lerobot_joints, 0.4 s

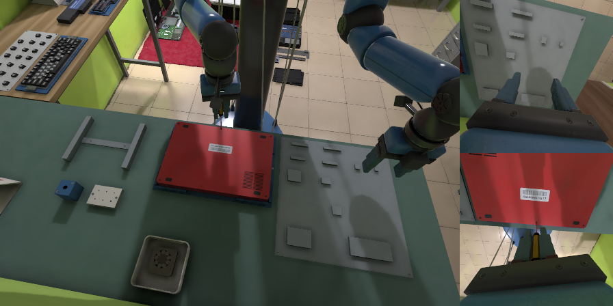R joints -28 -8 113 0 -105 -167, 346 -73 106, 0 0 -100, 26 -96 0, 18. L joints 17 9 98 0 -108 -17, 473 337 136, 0 1 -100, 0 100 1, 63. Torso joints 788. Base. Camera 789 14 633, -51 -7 -86, -16 99 2
{"right_j1.pos": -28.2, "right_j2.pos": -8.0, "right_j3.pos": 112.8, "right_j4.pos": 0.1, "right_j5.pos": -104.9, "right_j6.pos": -167.0, "right_grip.pos": 19, "left_j1.pos": 17.0, "left_j2.pos": 9.5, "left_j3.pos": 98.5, "left_j4.pos": -0.2, "left_j5.pos": -107.7, "left_j6.pos": -17.2, "left_grip.pos": 67, "t1.pos": 788.2, "forward.pos": 0.0, "left.pos": 0.0, "turn_left.pos": 0.0}

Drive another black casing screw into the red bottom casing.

{"right_j1.pos": -28.2, "right_j2.pos": -8.1, "right_j3.pos": 112.5, "right_j4.pos": 0.1, "right_j5.pos": -104.4, "right_j6.pos": -167.0, "right_grip.pos": 0, "left_j1.pos": 17.0, "left_j2.pos": 9.5, "left_j3.pos": 98.5, "left_j4.pos": -0.2, "left_j5.pos": -107.7, "left_j6.pos": -17.2, "left_grip.pos": 67, "t1.pos": 788.2, "forward.pos": 0.1, "left.pos": 0.0, "turn_left.pos": 0.0}
